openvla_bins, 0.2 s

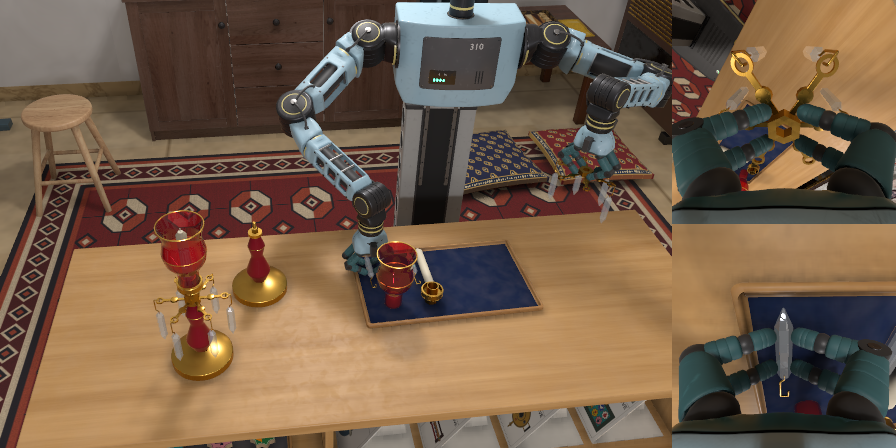R 82 118 1645, 0 78 62, 99 -9 11, 12, tips 19 -14 108, 19 14 109, -19 14 109, -19 -14 108. L 591 -113 1571, 0 78 63, 72 44 -54, 21, tips 19 19 109, 19 -19 109, -19 -19 109, -19 19 109. Base. Camera 1118, 1 -78 -62

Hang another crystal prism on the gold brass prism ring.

129 117 119 124 127 127 0 128 128 128 128 128 128 128 128 128 128 128 128 128 128 128 128 128 128 15 128 128 128 128 128 128 128 128 128 128 128 128 128 128 128
